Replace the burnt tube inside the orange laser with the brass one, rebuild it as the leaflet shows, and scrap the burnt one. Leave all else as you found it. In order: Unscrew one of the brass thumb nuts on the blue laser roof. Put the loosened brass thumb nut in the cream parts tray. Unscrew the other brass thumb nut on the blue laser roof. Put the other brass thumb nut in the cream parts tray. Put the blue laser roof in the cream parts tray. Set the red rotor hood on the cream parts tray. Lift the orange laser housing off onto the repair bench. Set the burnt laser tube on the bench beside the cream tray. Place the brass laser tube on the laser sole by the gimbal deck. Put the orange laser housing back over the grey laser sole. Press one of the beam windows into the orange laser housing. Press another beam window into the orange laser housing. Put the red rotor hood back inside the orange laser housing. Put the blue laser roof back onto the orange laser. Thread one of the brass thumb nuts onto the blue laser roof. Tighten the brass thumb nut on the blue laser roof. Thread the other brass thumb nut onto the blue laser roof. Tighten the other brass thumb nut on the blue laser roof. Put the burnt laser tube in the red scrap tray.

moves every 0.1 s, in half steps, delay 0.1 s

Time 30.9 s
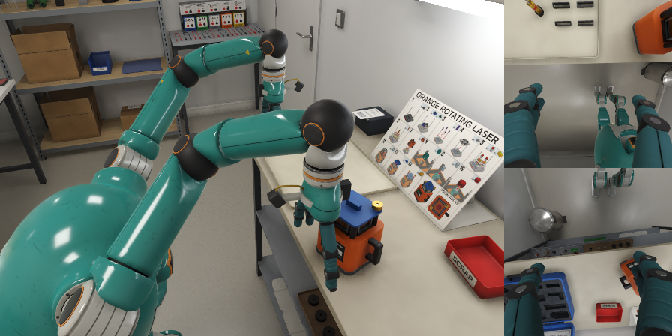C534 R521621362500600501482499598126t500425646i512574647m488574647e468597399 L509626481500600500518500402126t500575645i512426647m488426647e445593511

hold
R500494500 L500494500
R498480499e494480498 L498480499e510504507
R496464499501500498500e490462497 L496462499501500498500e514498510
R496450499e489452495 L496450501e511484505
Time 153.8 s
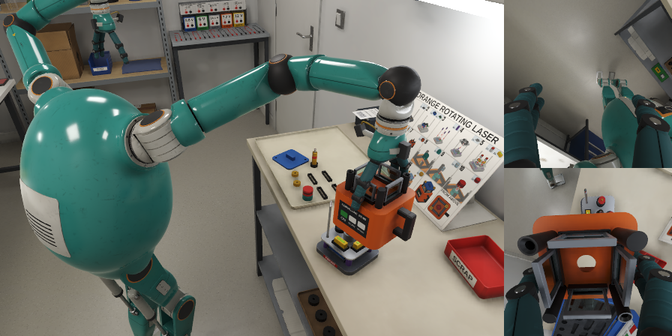C534 R562625405500600500580500559123t500427646i512567647m488567647e514580460 L370598575500600500582500443126t500575645i512426647m488426647e302570567

R508498442
R508496442
R508498444
R507498446
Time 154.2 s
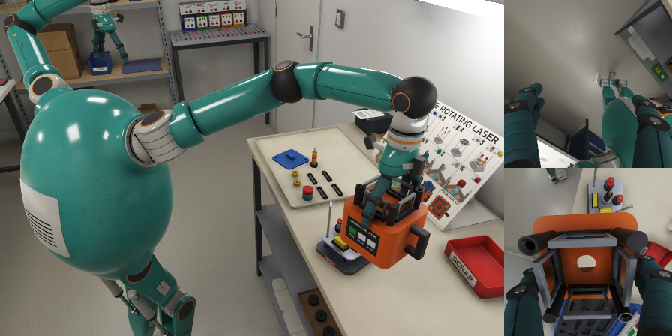C534 R564626392500600500580500559123t500427646i512567647m488567647e516580448 L370599575500600500582500443126t500575645i512426647m488426647e302571568

R506498450
R507498454
R506504458
R505518462
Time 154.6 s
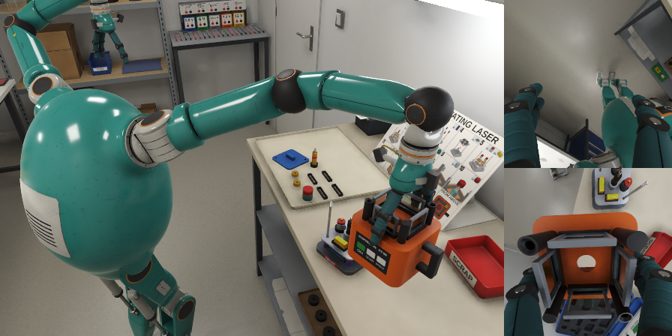C534 R565626381500600500580500559123t500427646i512567647m488567647e517581436 L370599575500600500582500443126t500575645i512426647m488426647e302571568

R506536466
R505556474
R504572480
R502586486
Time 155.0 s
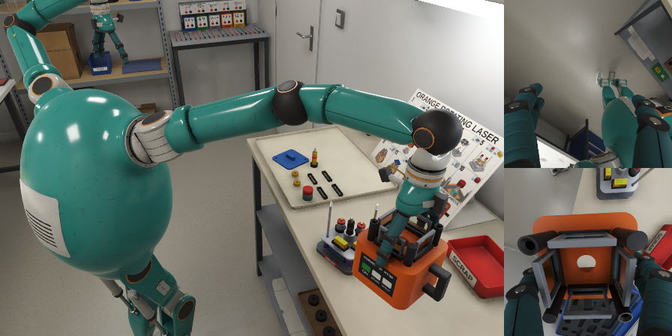C534 R566634374500600500581500559123t500427646i512567647m488567647e517585429 L370599574500600500582500443126t500575645i512426647m488426647e302571568

R500594492
R501596498e512544508
R502592501
R500580500
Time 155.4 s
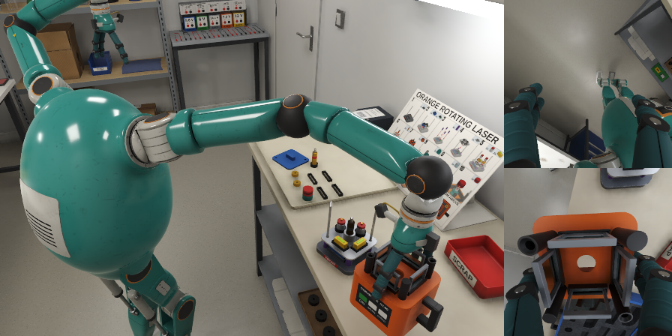C534 R567654372500600500581500559123t500427646i512567647m488567647e519593429 L370599574500600500582500443126t500575645i512426647m488426647e302571568

R500566500t500530506m500474503
R500546500
R500528500
R499514502
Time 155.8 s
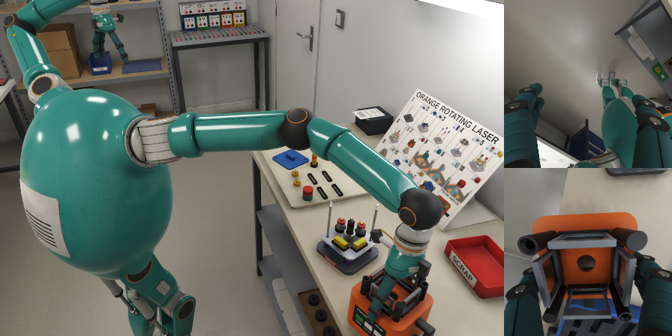C534 R567670372499600500581500559123t500427646i512567647m488567647e520600429 L370599575500600500582500443126t500575645i512426647m488426647e302571568

R499506502
R500502500
hold
hold
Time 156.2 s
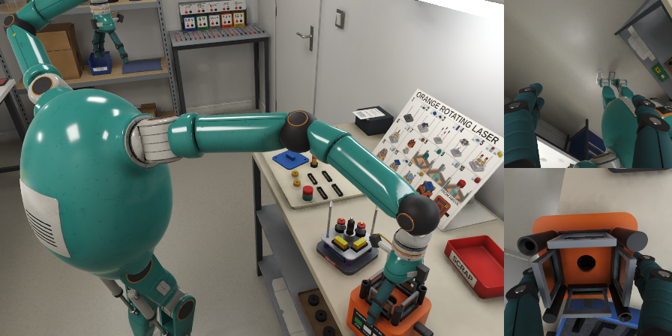C534 R567672372499600500581500559123t500427646i512567647m488567647e521601429 L370599575500600500582500443126t500575645i512426647m488426647e302571568

hold
R500500500
hold
R500500500
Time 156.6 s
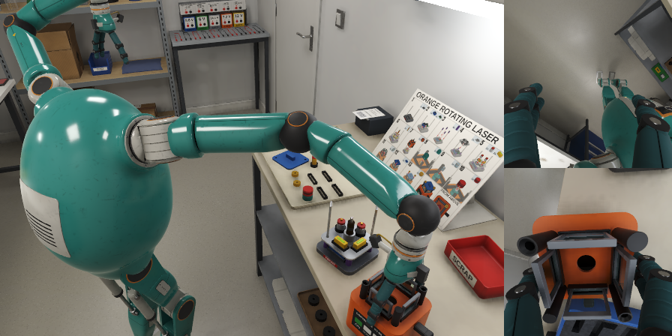C534 R567672372499600500581501559123t500427646i512567647m488567647e521601429 L370599575500600500582500443126t500575645i512426647m488426647e302571568

hold
hold
R500502500t500515504i500489502m500487502
Rt500499500i500500501m500500501
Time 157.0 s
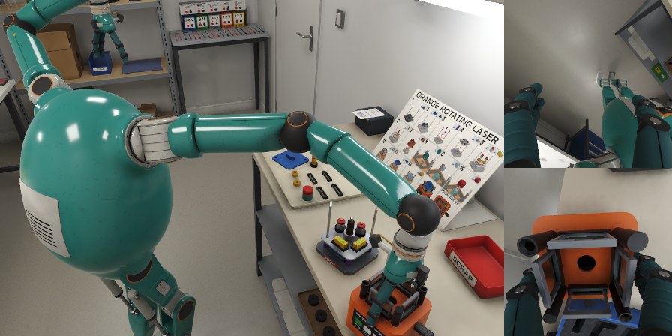C534 R567672372499600500581501559123t500427646i512567647m488567647e521601429 L370599575500600500582500443126t500575645i512426647m488426647e302571568

Rt500498500i500501500m500501500
Rt500497499i500503500m500503500
Rt500497498i500503500m500503500
Rt500494496i500509497m500510497
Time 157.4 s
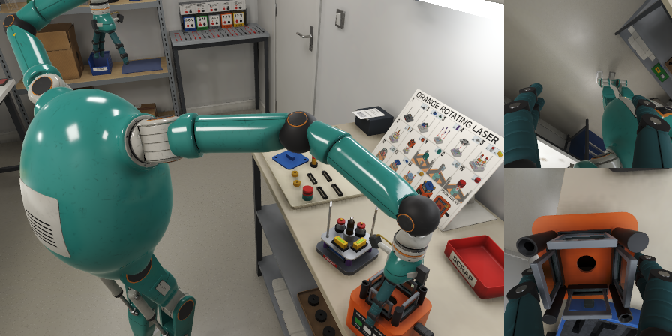C534 R567673372500600500581500559126t500424645i512570647m488569646e521601428 L370599575500600500582500443126t500575645i512426647m488426647e302571568

hold
Rt500498499
hold
Rm500501500
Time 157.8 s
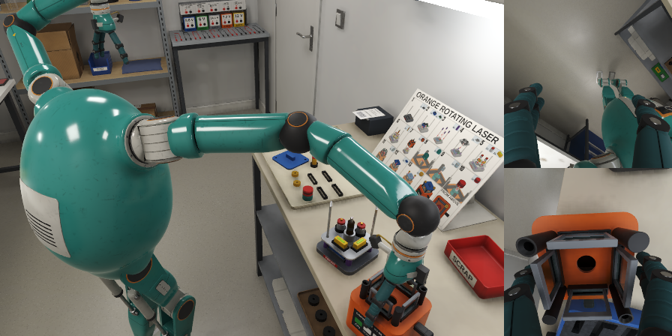C534 R567673372500600500581500559126t500419642i512577644m488578644e521601428 L370599575500600500582500443126t500575645i512426647m488426647e302571568

hold
hold
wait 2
R500484500
R500464500t500506503i500498502m500495503
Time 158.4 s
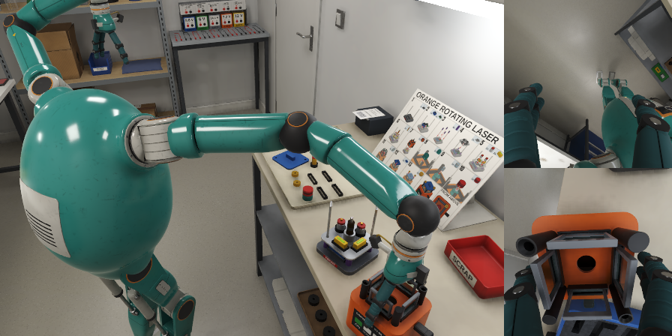C534 R567672372500600500581500559126t500420643i512578644m488579644e521601428 L370599575500600500582500443126t500575645i512426647m488426647e302571568

R498440501t500514503i500490503m500487503
R497422503t500513502i500489502m500487502
R495410517501500498500i500489502m500489501
R492408535502500499500t500502499i500488500m500489499
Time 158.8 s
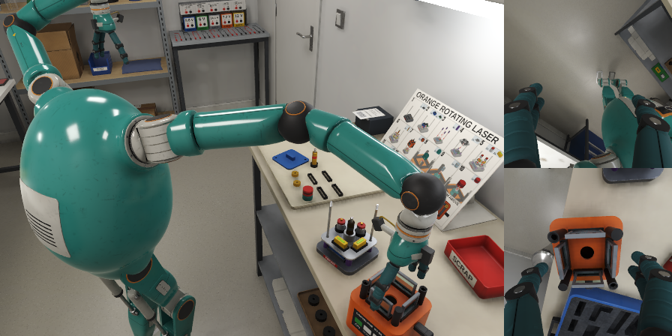C534 R567658372500600500581500559118t500433646i512569647m488567647e520596430 L370599575500600500582500443126t500575645i512426647m488426647e302571568

R488426563t500506500i500488500m500488500
R483450587t500507500i500489500m500489500
R480472605501500498500t500508500i500489500m500488500
R479488608t500507500i500488500m500488500
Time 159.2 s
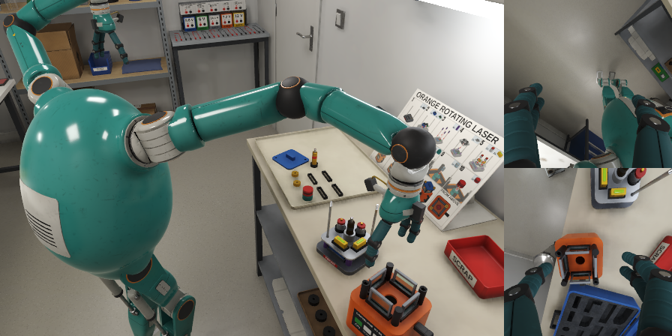C534 R564644387501600500581499559099t500439646i512556647m488554647e519587443 L370599575500600500582500443126t500575645i512426647m488426647e302571568

R479496608502500501500t500507500i500488500m500488500
R479500608t500508500i500488500m500488500
R480500607502500501500t500509500i500488500m500488500
R480502605502500499500t500509500i500488500m500488500
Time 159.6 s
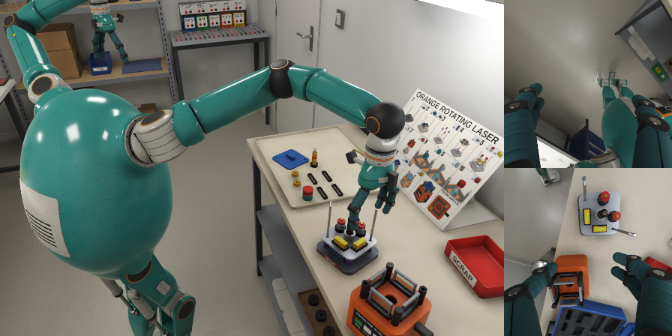C534 R559643411503600501581497559077t500447646i512542647m488541647e514584467 L370599575500600500582500443126t500575645i512426647m488426647e302571568

R483506589t500510500i500488500m500488500
R486512569t500510500i500488500m500488500
R493522538t500510500i500488500m500490500
R498526514t500511500i500495500m500495500
